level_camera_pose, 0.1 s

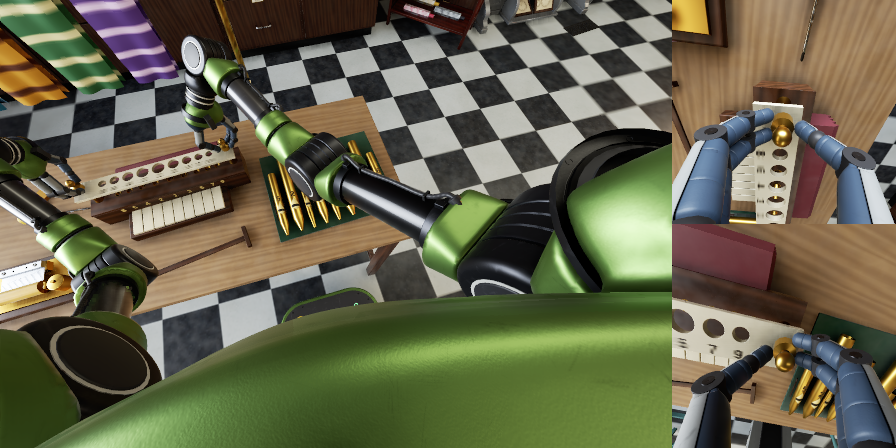R -323 602 485, 1 100 1, 77 -1 64, 20, tips 0 -20 144, 12 17 146, -12 18 146. L -699 601 350, 1 100 -1, -33 1 94, 22, tips 0 20 145, 12 -19 146, -12 -19 146. Base. Head -16 68. Camera 751, 0 93 37, 100 0 0
R419650371501600501577499564020t500500500i500500500m500500500 L325650338501600499467501594022t500500500i500500500m500500500 B500500500 E500500

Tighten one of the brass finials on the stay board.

R419650371500600500567500574014t500505499i500496499m500495499 L325650338500600500453500588016t500497501i500503501m500502501
